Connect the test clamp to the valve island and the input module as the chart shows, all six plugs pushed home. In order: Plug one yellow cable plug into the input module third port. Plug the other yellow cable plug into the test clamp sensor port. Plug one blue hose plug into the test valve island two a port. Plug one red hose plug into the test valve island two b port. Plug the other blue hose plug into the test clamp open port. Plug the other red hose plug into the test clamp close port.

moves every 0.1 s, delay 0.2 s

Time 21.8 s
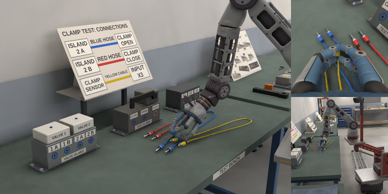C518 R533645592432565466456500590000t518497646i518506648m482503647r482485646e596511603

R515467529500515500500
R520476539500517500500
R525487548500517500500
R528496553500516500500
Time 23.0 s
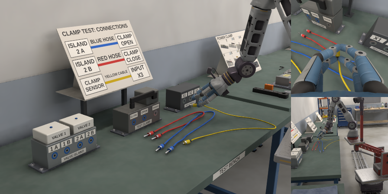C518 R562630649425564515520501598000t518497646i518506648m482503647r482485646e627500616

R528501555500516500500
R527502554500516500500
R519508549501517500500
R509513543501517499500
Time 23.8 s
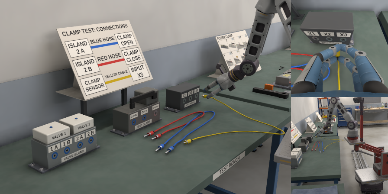C518 R577636690439565546561501580000t518497646i518506648m482503647r482485646e629508631

hold
hold
hold
hold
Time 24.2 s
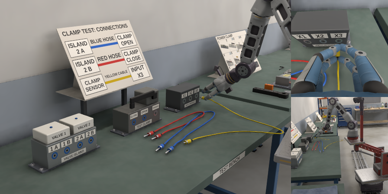C518 R577638692441565548564501577000t518497646i518506648m482503647r482485646e629509631

hold
R494500507499501498500
R490499513498501497500
R489499512
R493499508500501500500
R494500505502500502500
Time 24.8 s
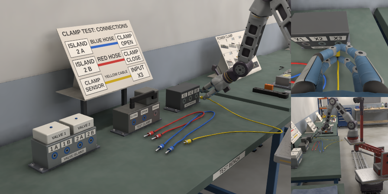C518 R574638694443567548564500577000t518497646i518506648m482503647r482485646e627509631

R496500503503500504500
R497500503
hold
R498499502501500501500
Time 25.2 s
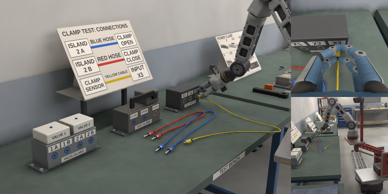C518 R572638697441564549565500576000t518497646i518506648m482503647r482485646e626510632

hold
hold
R497499502504500504500
R497499502506500507500
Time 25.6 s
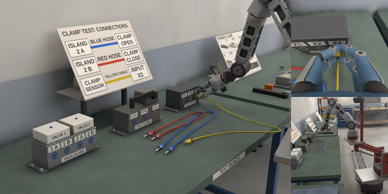C518 R572638697441564550565500576000t518497646i518506648m482503647r482485646e626510632

R496500503507500508500
R495499505506500507500
R492499507
R490498509
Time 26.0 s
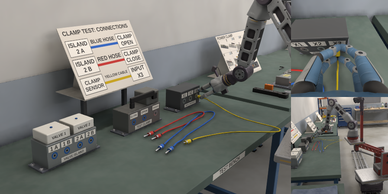C518 R572638697437555554565500576000t518497646i518506648m482503647r482485646e626513636

R491499507
Rr500549463
Rm500454457
hold
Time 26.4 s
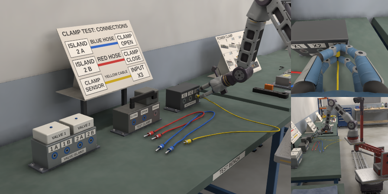C518 R572638697436555554565500576000t518497646i518506648m482503646r482485646e625513636

hold
R497499502
R501500499
R501500499
R501500499
hold
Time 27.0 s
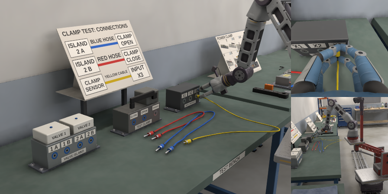C518 R572637697436554555565500576000t518497646i518506648m482503647r482485646e625514636

hold
Rt500531477i500454460m500457462r500546467
Rt500516489i500472481m500475482r500531484
Rt500495498i500498496m500502497r500508497
Rt500488500i500509499m500512500r500499500
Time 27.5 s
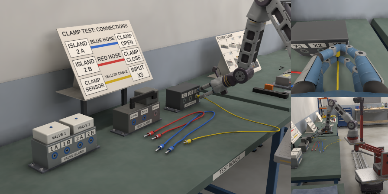C518 R572637697435553555565500576000t518497646i518506648m482503647r482485646e625514636

Rt500490501i500510500m500513500
Rm500512502r500497501
Rm500504501
hold
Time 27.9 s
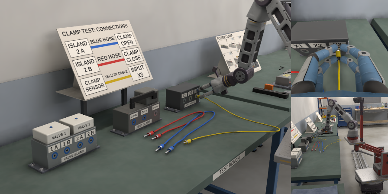C518 R572637697435553555565500576011t518486646i518513646m482514646r482485646e626514636

Rr500501500
Rm500499500
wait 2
R499500498
R498497496
R503489493500498500500
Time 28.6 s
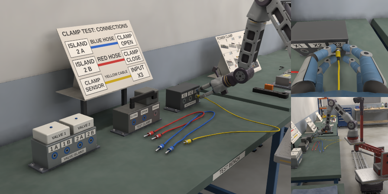C518 R572637697435553555565500576015t518485647i518515646m482516647r482485647e625514636

R509480489499496499500
R511475479498489497500
R509477468497482495500
R500486456497479495500
